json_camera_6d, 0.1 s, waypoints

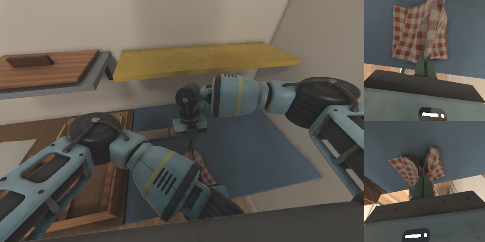R 35 101 495, 6 87 49, 98 -14 12, 3. L 56 232 439, -7 25 97, 99 -11 10, 3. Base. Head -6 47. Camera 550, 0 -68 -73
{"right": {"position": [0.035, 0.101, 0.495], "rotation": [-0.175, -0.476, 0.862, 0.982, -0.142, 0.121], "gripper": 0.003}, "left": {"position": [0.056, 0.232, 0.439], "rotation": [-0.129, -0.963, 0.237, 0.989, -0.108, 0.102], "gripper": 0.003}, "base": [0.000, 0.000, 0.000], "head": [-0.099, 0.819]}

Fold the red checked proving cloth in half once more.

{"right": {"position": [0.035, 0.124, 0.519], "rotation": [-0.173, -0.477, 0.861, 0.983, -0.139, 0.120], "gripper": 0.000}, "left": {"position": [0.057, 0.242, 0.447], "rotation": [-0.132, -0.960, 0.248, 0.989, -0.110, 0.102], "gripper": 0.000}, "base": [0.000, 0.000, 0.000], "head": [-0.105, 0.819]}
